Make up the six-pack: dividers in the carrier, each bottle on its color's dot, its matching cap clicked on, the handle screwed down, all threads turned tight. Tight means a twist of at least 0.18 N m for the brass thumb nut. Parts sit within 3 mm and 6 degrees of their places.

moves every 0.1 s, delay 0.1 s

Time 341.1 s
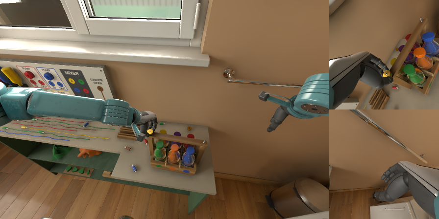C543 R595583322500600500574500567040t515520624i521574626m504574625e626532251 L480607332500600501445500416015t520469624i526435626m504442624e396541302

L502500498
hold
Lt498485495i498513496m501503499
Lt502501500i501500500m501502499
Lt502502500i502499500m501501499
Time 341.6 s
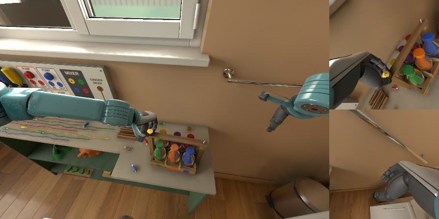C543 R595583322500600500574500567040t515520624i521574626m504574625e626532251 L481607332500600501446501416016t517468624i524435626m503440624e396541302

Lt501502500i502499500m500500499
Lt500502500i502499500m500498500
Lt500502500i501498500m500498500
Lt499507500i498494499m500491501
Lt498506500i496496499m501490501
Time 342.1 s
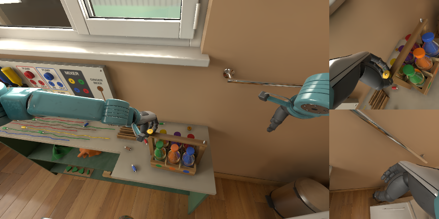C543 R595583322500600500574500567040t515520624i521574626m504574625e626532251 L480607332500600500445500416023t519472624i527432626m504438624e396541302

Lt497504500m501491501
Li497500500m500497501
Li498501500
hold
Lm500501500
hold
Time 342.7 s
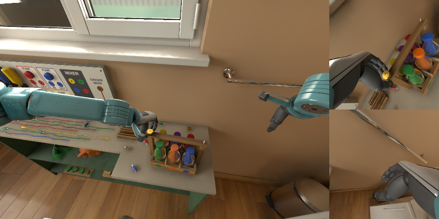C543 R595583322500600500574500567040t515520624i521574626m504574625e626532251 L481607332500600500445500416034t516477624i521429625m504429625e396541302

hold
L500491500
L500482500t499503501i500497500m500497500e499486500
L500476500500496500500t499504501i500496500m500496500
L500476500500492500500
L500476500500488500500
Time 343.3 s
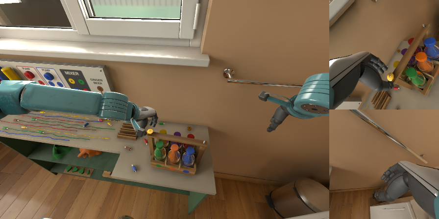C543 R595583322500600500574500567040t515520624i521574626m504574625e626532251 L480599332500600500448500414039t515480625i521426625m504426625e396537302

L500477500499485500500
L500477500499483500500
L500479500500484500500
L500482500500486500500
L500485500500488500500
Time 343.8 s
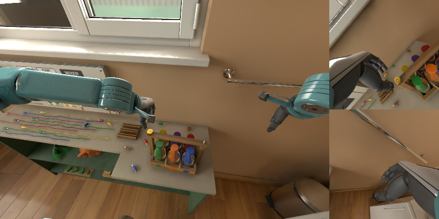C543 R595583322500600500574500567040t515520624i521574626m504574625e626532251 L480588332500600500473500404041t515481625i521425625m504425625e400532304

L500488500500491500500
L500491500500493500500
hold
hold
hold
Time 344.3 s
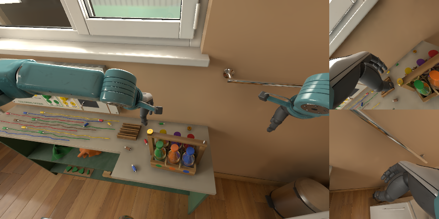C543 R595583322500600500574500567040t515520624i521574626m504574625e626532251 L480583332501600500485500401041t515481625i521425625m504425625e403529306

B500497498
B501488491
B501476481
B501463471
B501452463
B502444457
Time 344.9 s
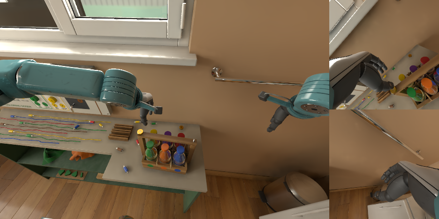C543 R595583322500600500574500567040t515520624i521574626m504574625e627532251 L481583332501600500485500401041t515481625i521425625m504425625e403529305

B502439453
B501437451
B501438452
B501443455
B501450461
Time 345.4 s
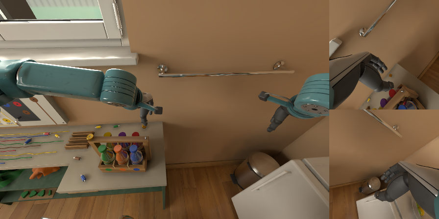C543 R595584322500600500574500567040t515520624i521574626m504574625e626532251 L480583332500600500485500401041t515481625i521425625m504425625e402529305

B501458468
B501469476
B501482485
hold
hold
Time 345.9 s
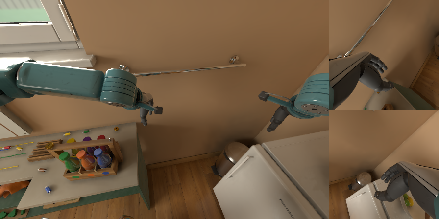C543 R595584323500600500574500567040t515520624i521574626m504574625e625532251 L480583332500600500485500401041t515481625i521425625m504425625e402529306

hold
hold
hold
hold
hold
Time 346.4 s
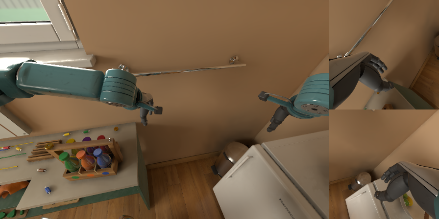C543 R595583322500600500574500567040t515520624i521574626m504574625e626532251 L480583332500600500485500401041t515481625i521425625m504425625e402529306

hold
hold
L495505504500496500500
L488511508500492500500
L482517511500488500500
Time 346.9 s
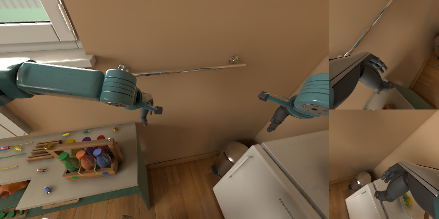C543 R595583322500600500574500567040t515520624i521574626m504574625e626532251 L480584332500600500487500401041t515481625i521425625m504425625e402529306

L479520514501485500500
L476523517501482500500
L473525518501481500500
L472526519501481500500
L472526519501480500500e496510498
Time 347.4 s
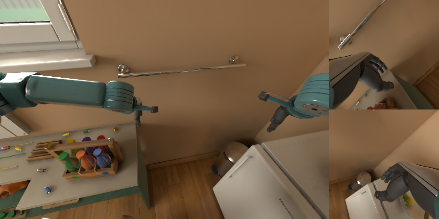C543 R595583322500600500574500567040t515520624i521574626m504574625e626532251 L468595340501600501514501401041t515481625i521425625m504425625e400536304

L472526519501480501500
L472526518501480501500
L472527518501480500500
L472526519501480500500
L472526519502481500500
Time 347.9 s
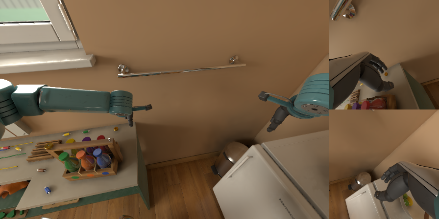C543 R595583322500600500574500567040t515520624i521574626m504574625e626532251 L454608350500600502548502412041t515481625i521425625m504425625e399542303

L472526519502481500500
L472526518501480499500e505511501
L473526519501480499500
L473526519501480500500
L472526519501481500500
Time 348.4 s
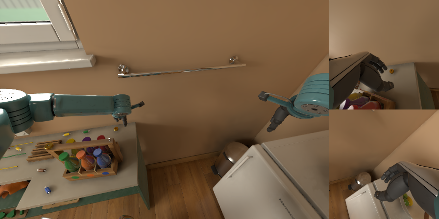C543 R595583322500600500574500567040t515520624i521574626m504574625e626532251 L439622360500600504576502435041t515481625i521425625m504425625e401549304

L472526518502481500500
L473526517502481499500
L476523516501483499500
L479520514501485500500
L485517510501489500500
